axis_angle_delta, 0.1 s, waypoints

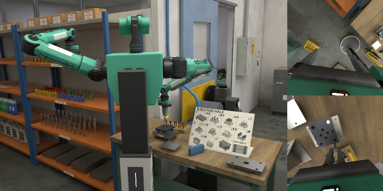R 511 -156 184, 0 0 -100, 68 73 0, 14. L 301 505 642, 0 0 -100, 0 -100 0, 110. Base. Camera -1424 -196 773, 97 11 -22, 10 -99 -4

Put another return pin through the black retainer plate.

right position: -0.8 0.6 -1.0; rotation: 0.66 -0.07 0.74 0.5; gripper: 0.0
left position: 0.0 -0.1 0.0; rotation: 0.47 -0.88 0.01 0.1
base: 0.0 0.1 0.0
